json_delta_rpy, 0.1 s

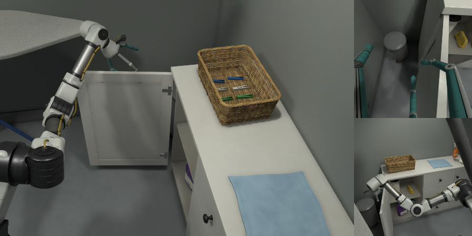R 894 -333 735, 19 -55 -82, -96 7 -27, 110, tips 0 -122 188, 27 16 199, -27 16 199. Base. Camera -458 -616 1863, 69 3 -72, 10 -99 6

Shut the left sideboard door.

{"arm": {"position": {"x": -15.6, "y": 2.1, "z": -0.1}, "rotation": {"roll": -1.1, "pitch": 0.6, "yaw": 1.0}}}
